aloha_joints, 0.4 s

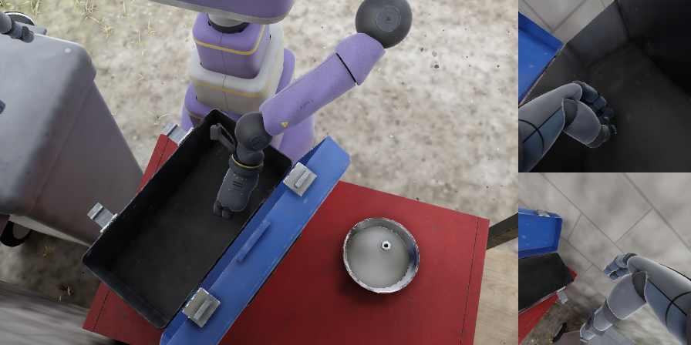R joints 89 8 -54 77 45 -103 50, 570 -53 474, 0 0 -100, 100 0 0, 83, tips 17 -11 104, 26 92 107, 7 92 107. L joints 53 32 -82 74 29 -42 62, 551 188 28, 0 -6 -100, -100 7 0, 9, tips 16 -25 105, 26 -50 106, 7 -50 106. Torso joints 538. Camera 778 362 954, -31 -14 -94, -29 96 -4
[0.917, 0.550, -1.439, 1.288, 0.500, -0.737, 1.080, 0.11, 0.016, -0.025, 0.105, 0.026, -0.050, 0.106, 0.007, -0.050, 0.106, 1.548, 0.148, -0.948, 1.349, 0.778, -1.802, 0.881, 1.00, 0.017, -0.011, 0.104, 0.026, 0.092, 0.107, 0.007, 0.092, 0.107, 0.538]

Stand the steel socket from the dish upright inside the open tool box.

[0.911, 0.548, -1.442, 1.281, 0.500, -0.735, 1.080, 0.13, 0.016, -0.023, 0.105, 0.026, -0.052, 0.106, 0.007, -0.052, 0.106, 1.549, 0.148, -0.948, 1.349, 0.779, -1.803, 0.881, 1.00, 0.017, -0.011, 0.104, 0.026, 0.092, 0.107, 0.007, 0.092, 0.107, 0.538]
